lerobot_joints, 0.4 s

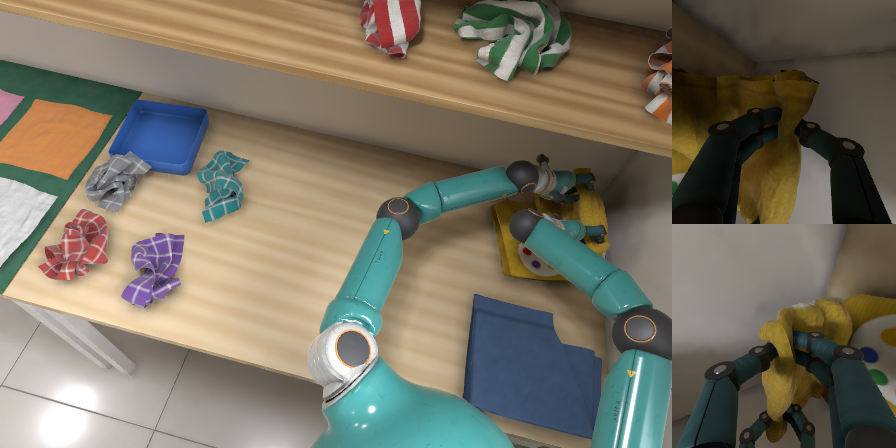R joints 144 21 -114 66 69 -95 -60, 698 -65 928, 63 -64 -45, -28 36 -89, 7, tips 0 -12 143, 12 13 145, -12 13 145. L joints 112 44 -62 59 -95 33 -10, 822 11 937, 68 -59 -43, 25 -37 90, 6, tips 0 14 144, 12 -9 144, -12 -11 144. Torso joints 317. Base. Camera -132 136 1842, 46 28 -84, 59 -80 6
{"right_j1.pos": 144.0, "right_j2.pos": 21.5, "right_j3.pos": -113.5, "right_j4.pos": 66.1, "right_j5.pos": 68.6, "right_j6.pos": -94.5, "right_j7.pos": -59.7, "right_grip.pos": 6, "right_thumb_x.pos": 0.0, "right_thumb_y.pos": -11.7, "right_thumb_z.pos": 143.3, "right_index_x.pos": 11.5, "right_index_y.pos": 12.6, "right_index_z.pos": 144.8, "right_middle_x.pos": -11.5, "right_middle_y.pos": 12.5, "right_middle_z.pos": 144.8, "left_j1.pos": 112.2, "left_j2.pos": 43.9, "left_j3.pos": -62.1, "left_j4.pos": 59.2, "left_j5.pos": -94.8, "left_j6.pos": 32.8, "left_j7.pos": -9.8, "left_grip.pos": 5, "left_thumb_x.pos": 0.0, "left_thumb_y.pos": 13.8, "left_thumb_z.pos": 144.2, "left_index_x.pos": 11.5, "left_index_y.pos": -8.8, "left_index_z.pos": 143.6, "left_middle_x.pos": -11.5, "left_middle_y.pos": -10.6, "left_middle_z.pos": 144.2, "t1.pos": 317.2, "forward.pos": 0.0, "left.pos": 0.0, "turn_left.pos": 0.0}

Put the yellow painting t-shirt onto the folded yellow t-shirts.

{"right_j1.pos": 143.3, "right_j2.pos": 18.7, "right_j3.pos": -112.4, "right_j4.pos": 66.0, "right_j5.pos": 69.0, "right_j6.pos": -96.2, "right_j7.pos": -57.4, "right_grip.pos": 0, "right_thumb_x.pos": 0.0, "right_thumb_y.pos": 12.3, "right_thumb_z.pos": 129.9, "right_index_x.pos": 11.5, "right_index_y.pos": -4.8, "right_index_z.pos": 136.4, "right_middle_x.pos": -11.5, "right_middle_y.pos": -6.6, "right_middle_z.pos": 135.9, "left_j1.pos": 109.7, "left_j2.pos": 48.8, "left_j3.pos": -62.5, "left_j4.pos": 66.1, "left_j5.pos": -96.4, "left_j6.pos": 32.5, "left_j7.pos": -6.9, "left_grip.pos": 0, "left_thumb_x.pos": 0.0, "left_thumb_y.pos": -12.1, "left_thumb_z.pos": 129.6, "left_index_x.pos": 11.5, "left_index_y.pos": 7.7, "left_index_z.pos": 136.0, "left_middle_x.pos": -11.5, "left_middle_y.pos": 6.6, "left_middle_z.pos": 136.6, "t1.pos": 317.1, "forward.pos": -0.1, "left.pos": 0.1, "turn_left.pos": 0.0}
